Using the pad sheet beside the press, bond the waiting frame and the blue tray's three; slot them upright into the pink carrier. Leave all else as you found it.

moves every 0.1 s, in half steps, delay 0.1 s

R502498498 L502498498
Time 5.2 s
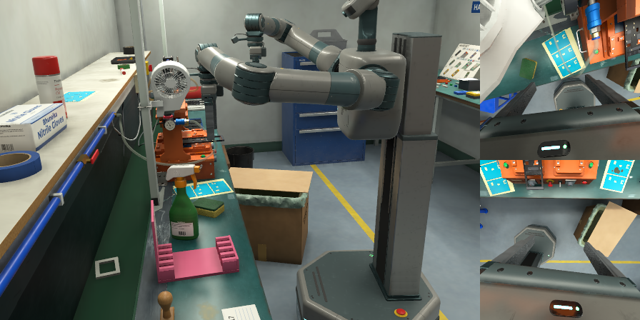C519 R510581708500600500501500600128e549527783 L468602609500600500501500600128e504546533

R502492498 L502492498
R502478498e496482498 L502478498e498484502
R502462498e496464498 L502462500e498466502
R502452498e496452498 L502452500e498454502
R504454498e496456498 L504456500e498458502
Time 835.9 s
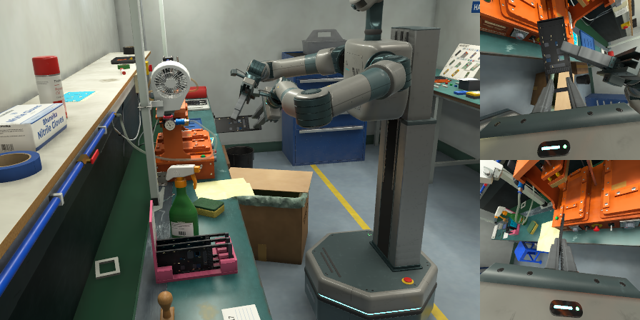C519 R485608680460567437490565575005e528576805 L507611680460562568492424565032e547568551

R502496502
hold
hold
hold
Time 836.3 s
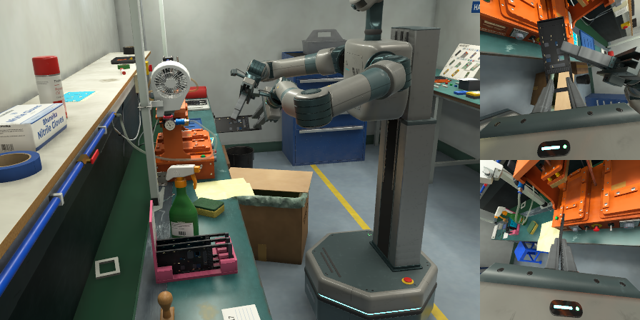C519 R485608680460567437490565575005e528576805 L507611680460562568492424565032e547568551

hold
hold
L504498500502498500490
L504498500502498500490
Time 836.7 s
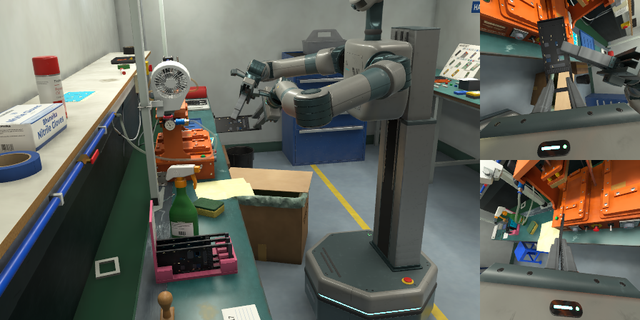C519 R485608680460567437490565575005e529576805 L507611680460562568492424565032e547568551

L502498500502500500490
L502498500
hold
hold
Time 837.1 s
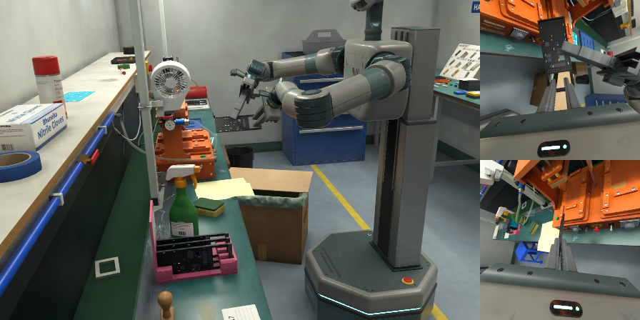C519 R485607680460566436490566574005e529576805 L507611680461561568492424564021e547569550

L503492492
L505480480
L505472460496498502503
L506472439488496505500
L503484430477494510508
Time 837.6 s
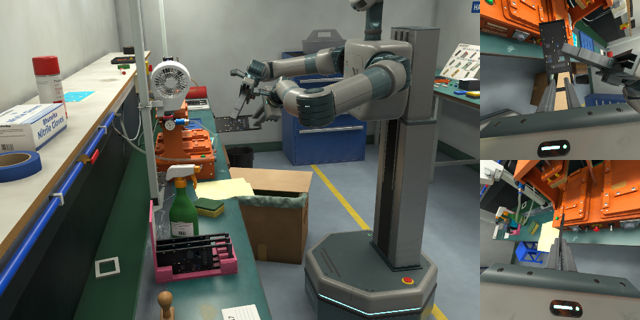C519 R485608680461566436490566574005e529576805 L507609677460562568491424564024e549567548

L497502426465492512500e509450487
L491520428457490515507e494452502
L487528431453490517500
L487532433451488517508
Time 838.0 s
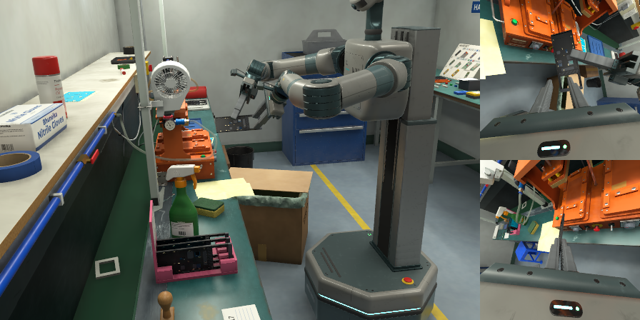C519 R485607680460566436490566575005e529576805 L507608666454569556493434575039e552559545

L487530433451488517500
L487532433451488517508
L485532429451488517500
R504502500506500502500 L485536427451488517510
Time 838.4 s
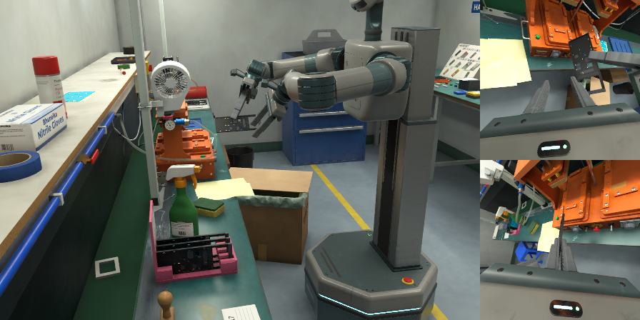C519 R485607680460566436490566575005e529576805 L505614655444576534494455589055e548555548

R508506501518500505500e478478475 L481540425453488517500e470496532
R512510503530502506500 L475546422453490515514
R514510505543502507500 L468552414455490515500
R516512505549502509500 L460562412461490515514
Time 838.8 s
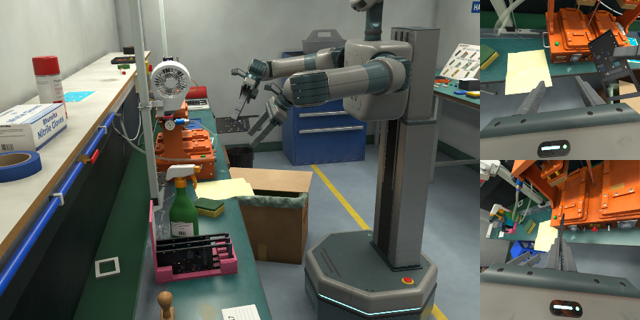C519 R485608680459570441489560579005e526574803 L501620644435576510491479597079e544554553

R518512507553502508500 L452570413469492512500e504538498
R518512507553502508500 L444578420478494507514e513540487
R519510509553502508500 L441580428e522538476
R519510509553502508500 L439582434494498502514e526540472
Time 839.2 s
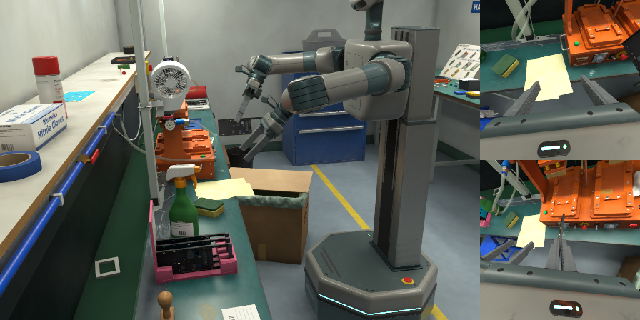C519 R488611681456581462488536592005e518567791 L493631630430571493487497599107e544559553

R519508509553502508500 L440580436e526536474
R519508509549502509500 L444574442500500500507
R517506507545502509500 L453560453
R513504507535500508500 L468542466
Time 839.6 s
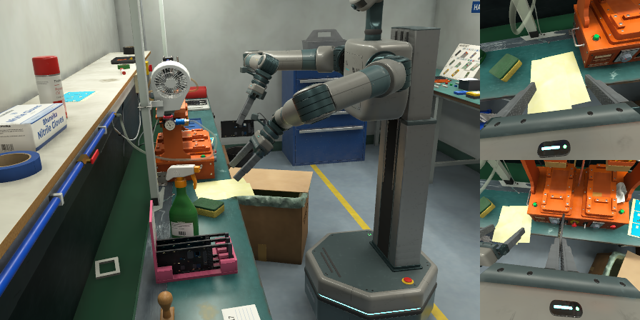C519 R491613682452586487487508599005e511559775 L483644620430571491487500599128e548565549

R508500505522500505500 L483522483
R504498504
L500502500
hold
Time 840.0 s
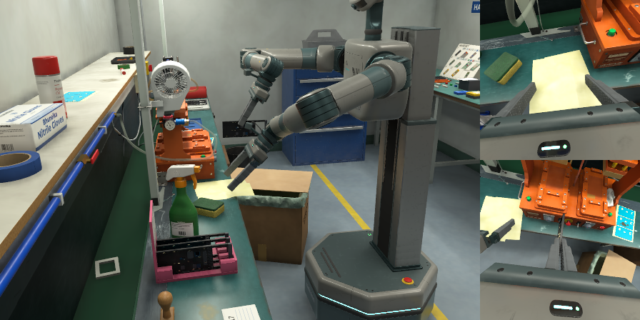C519 R492613683449586500488492599005e508556766 L479650616430571491487499599128e550567548

hold
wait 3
L500498504
hold
hold
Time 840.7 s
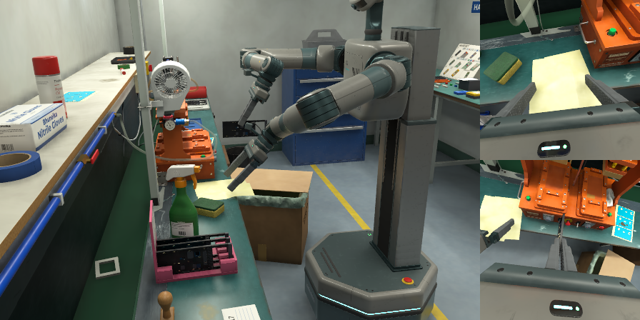C519 R492614683449586500488492599005e508556765 L479650616430571491487499599128e550568548

hold
hold
L500508502498500502500
L498518502
L498526500
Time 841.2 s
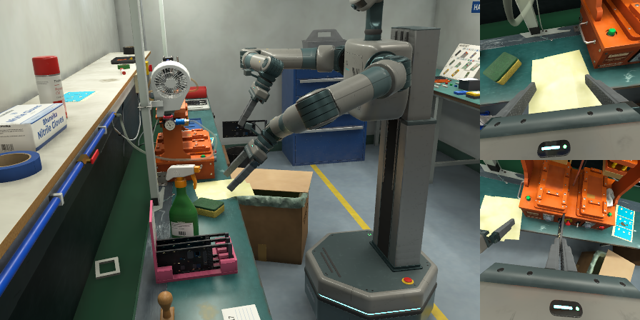C519 R492614683449586500488492599005e508556765 L479650616430571491487499599128e549568548

L498524500
L498520500
L500516500e496506504
L500510500500502500500
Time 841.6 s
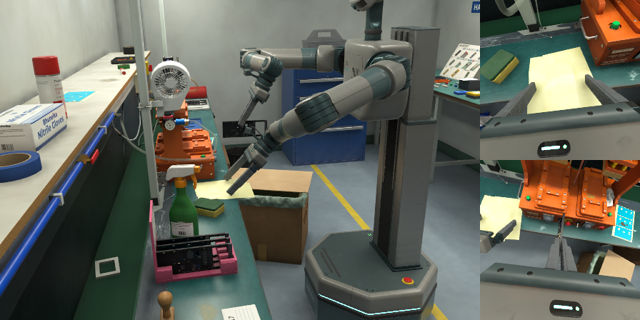C519 R492614683449586500488492599005e508556765 L478654616430570491487500599128e549571549

L498510500500502500497
L490510501500500500500
L480508501500498498495
L470508502
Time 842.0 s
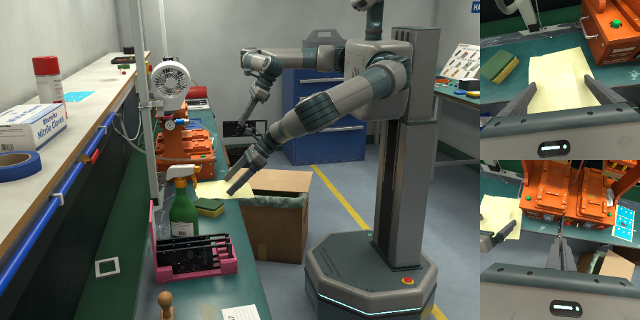C519 R492613683449586500488492599005e508556765 L478655616429570490487501599125e549571549

L466508502502498498496
L466508500502498500500
L466508500500496500496
L462510501
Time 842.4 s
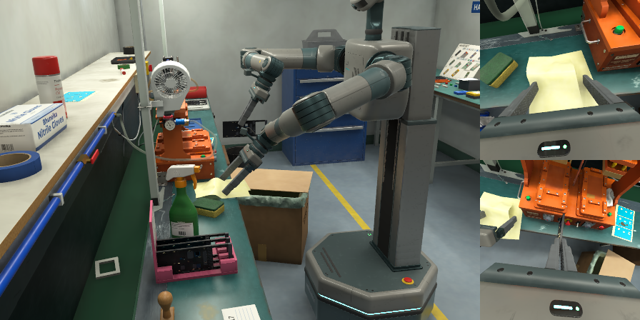C519 R492613683449586500488492599005e508556765 L474655616430570489484500599117e547571551

L460508501500496500496e481498521
L462508501
L464508500502496498496
L464508500
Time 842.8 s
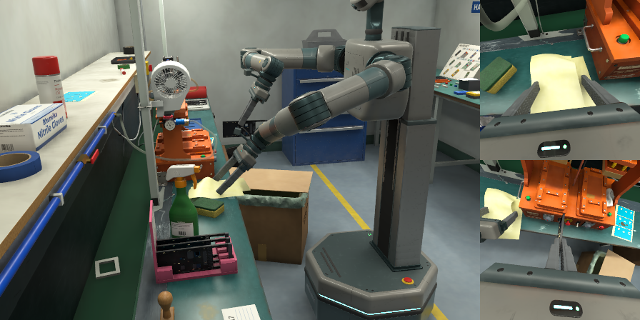C519 R492613683449586500488492599005e508556765 L468655616430570486482501598109e544571554

L464508500502496498497
L464508500
L466508500500498500500
L474508500
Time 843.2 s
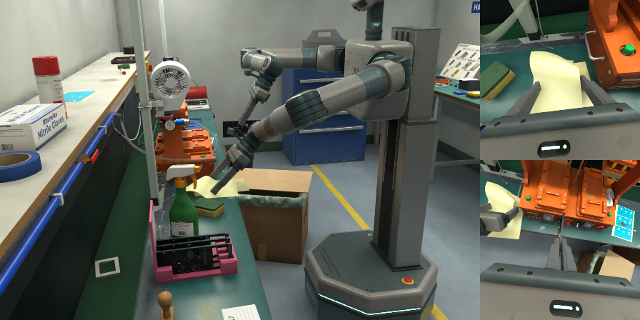C519 R492613683449586500488492599005e508556765 L462655616431571485479501598103e542570557

hold
L494502500
L500494500
L506484500e500488498
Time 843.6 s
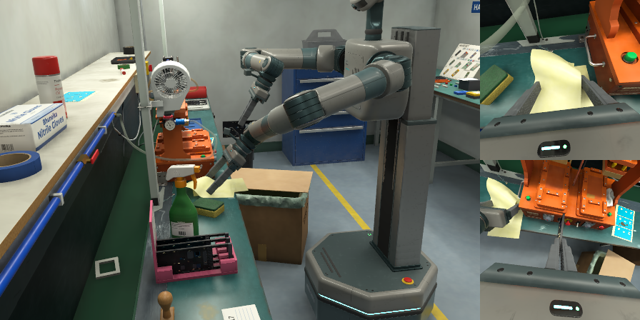C519 R492613683449586500488492599005e508556765 L459655616431570484479501598103e541571558

L510476501e502482494
L516468501e503482492
L520468503e503482492
hold
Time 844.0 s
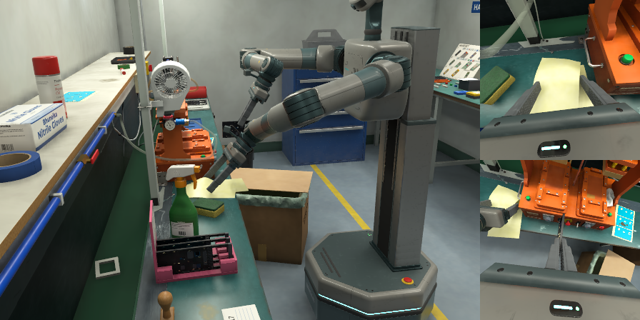C519 R492614683449586500488492599005e508556765 L460652616431570485479501598102e541568558

L508488501
hold
L502496500
hold
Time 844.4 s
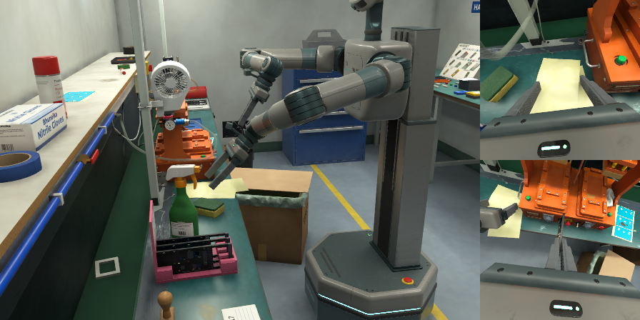C519 R492614683449586500488492599005e508556765 L462650616431571485479500598102e542567557

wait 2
L513498515500504500475
L524500532500508500460
L537500550502514500460
L546502561502518500460e495506508
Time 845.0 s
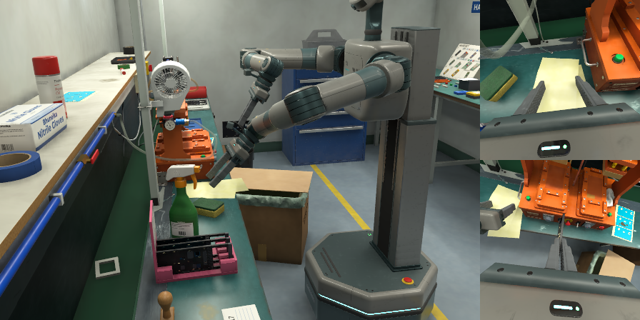C519 R492613683449586500488492599005e508556765 L463649618431571486480500598064e542567557

L548506563502520500460
L548510561500518500475
L544516555500514500500
L537520546500512500500
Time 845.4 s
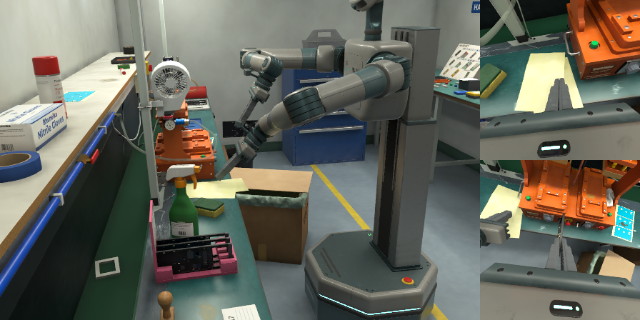C519 R492613683449586500488492599005e508556765 L470650627429571493490500600000e541568558

L526522532
L515522517
L507520508
L504518502e498512506
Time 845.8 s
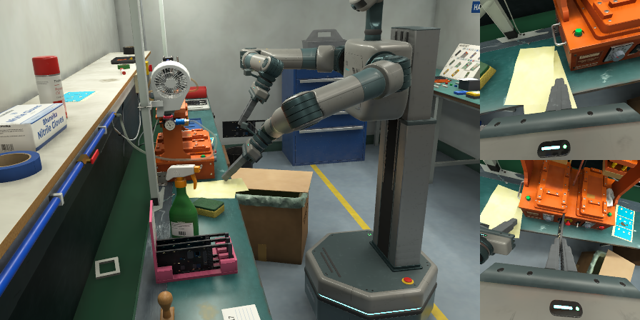C519 R492614683449586500488492599005e508556765 L475654633429571497495500600000e540572560

L502514502e496504506
hold
hold
hold
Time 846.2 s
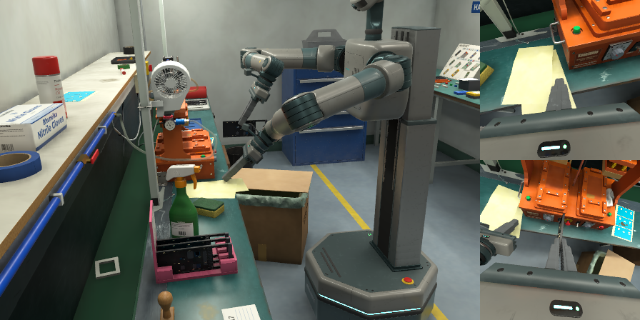C519 R492613683449586500488492599005e508556765 L475655634428570497496500600000e540573560

hold
L494512494500498496500
L482512493500496496500
L473512490
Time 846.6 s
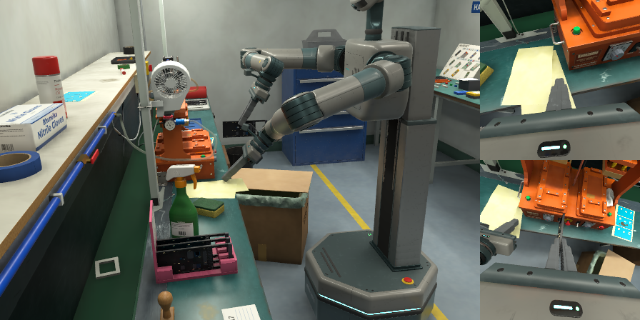C519 R492613683449586500488492599005e508556765 L474655634428570497495500600000e540573560

L469510490500494498500
L467510490500494498500
L467510490500494498500
L467508492500494498500e489496515
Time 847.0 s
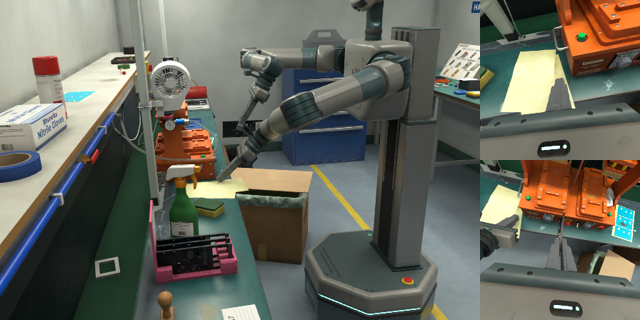C519 R492613683449586500488492599005e508556765 L469655632428570495492500600000e539573562

L467508490
L465508490500494498500
L465506490500494496500
L467506490500494498500
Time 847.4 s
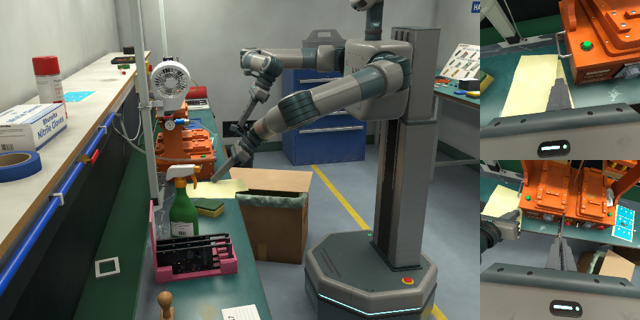C519 R492613683449586500488492599005e508556765 L463655631429570493490500599000e538572563

L469506492500494498500
hold
L488504495
L494498496
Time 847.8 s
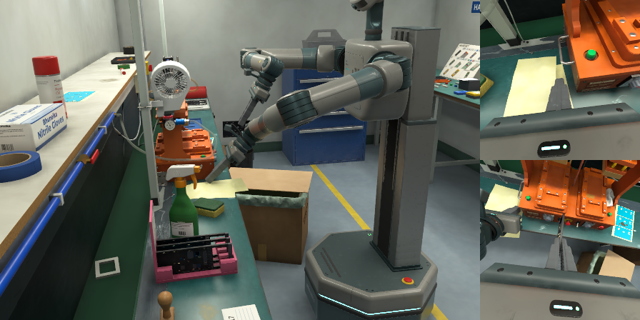C519 R492613683449586500488492599005e508556765 L459655630429570491487500599000e537572565

L500490496
L510480493
L517472491e507478483
L525468488e509478481
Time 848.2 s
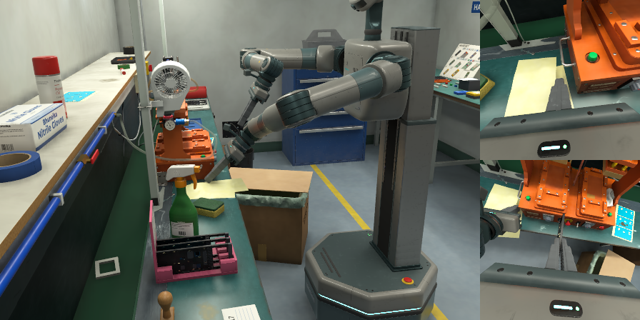C519 R492614683449586500488492599005e508556765 L459653630430571491487500599000e537571565

L527472486e511480479
L521480489e509486483
hold
L506494498
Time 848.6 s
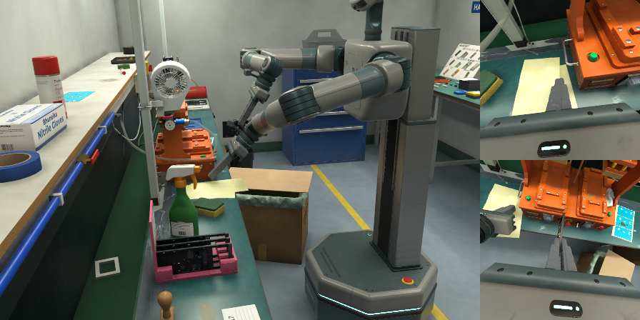C519 R492613683449586500488492599005e508556765 L463649628430570491487500599000e538568562

hold
hold
L522500501500500496510
L544502499501500490528
L576506499503498484500e511492483
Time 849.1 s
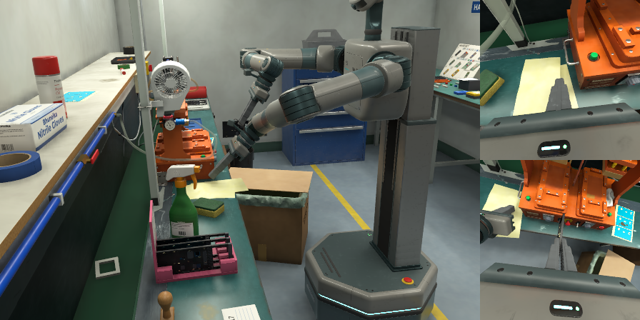C519 R492613683449586500488492599005e508556765 L463649627430571491487500599000e539567561

L598508497505496478519e515492479
L614510496504496476500e516488477
L620510496504496474513e517490479
L618512498504496472500e515492481
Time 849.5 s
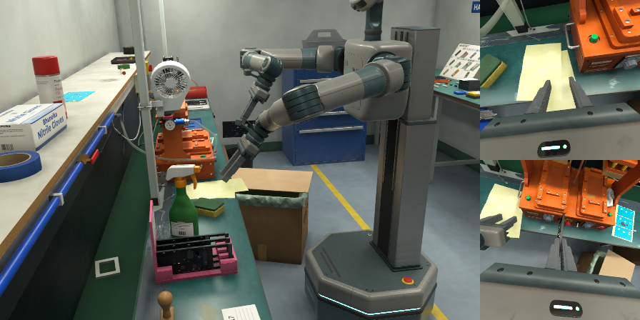C519 R492613683449586500488492599005e508556765 L477651627438578491485499599047e541566558

L612514498504496472509e513496485
L600516501504494472500e509498487
L586520500504494474500e507502491
L558528500503496480500
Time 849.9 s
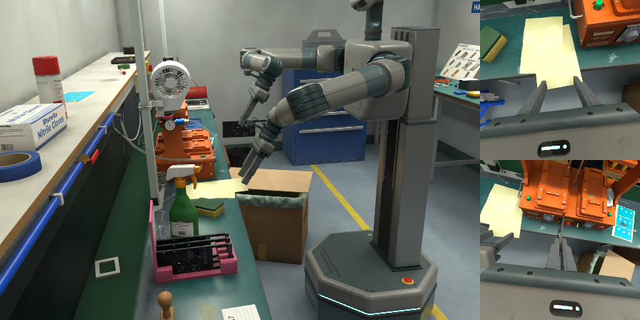C519 R492614683449586500488492599005e508556765 L495653627450586492483499599069e543564554

L530534500
L502530500
L486524497
L476512496
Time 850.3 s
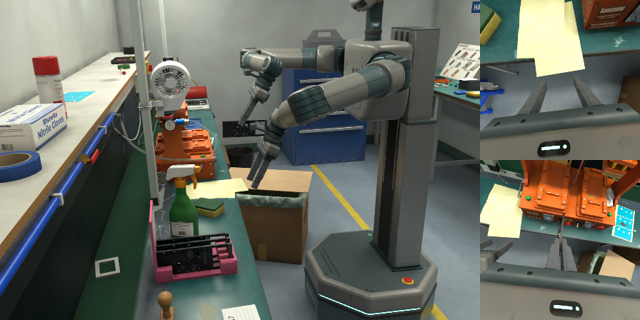C519 R492613683449586500488492599005e508556765 L501658626458590492481500598069e544567554

L472506494
L472500494
L474498494
L474498494
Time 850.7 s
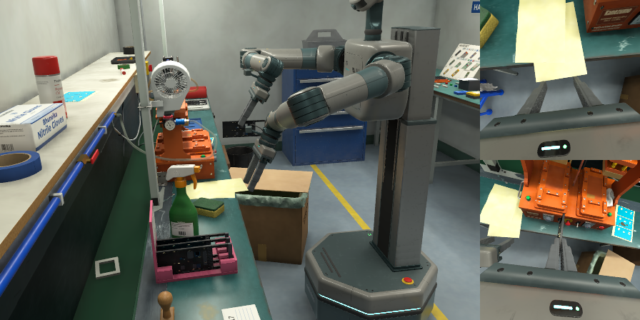C519 R492614683449586500488492599005e508556765 L497660625458590492481500598069e544567554

L476498494500500500500e496494504
L476498494e496490502
L476496494
L478496494
